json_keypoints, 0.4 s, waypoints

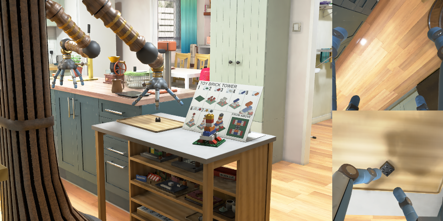R 696 -23 98, -1 -1 -100, 64 77 -1, 41, tips 0 -30 179, 144 0 159, 0 31 179, -146 0 157. L 454 676 187, 0 0 -100, 0 -100 0, 195, tips 0 110 179, 110 0 179, 0 -110 179, -110 0 179. Base. Camera -770 -1884 529, 62 76 -19, 77 -64 0
{"right": {"points": [697.4, -21.7, 218.1, 675.9, -46.1, 98.5, 715.3, 1.0, 97.6], "thumb": [0.0, -30.5, 178.8], "index": [144.5, 0.0, 159.0], "middle": [-0.2, 30.6, 178.6], "ring": [-146.4, 0.0, 157.0]}, "left": {"points": [454.3, 675.8, 306.6, 454.1, 567.9, 186.7, 454.1, 783.3, 186.4], "thumb": [0.0, 109.7, 178.8], "index": [109.8, 0.0, 178.8], "middle": [0.0, -109.8, 178.8], "ring": [-109.8, 0.0, 178.8]}, "base": [0.0, 0.0, 0.000]}

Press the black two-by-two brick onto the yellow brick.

{"right": {"points": [697.2, -21.8, 183.0, 678.4, -45.9, 63.0, 716.4, 2.0, 63.0], "thumb": [0.0, -30.7, 178.8], "index": [146.6, 0.0, 157.4], "middle": [-0.2, 30.6, 178.5]}, "left": {"points": [454.2, 675.6, 306.6, 454.1, 567.8, 186.7, 454.1, 783.2, 186.5]}, "base": [0.0, 0.1, 0.000]}
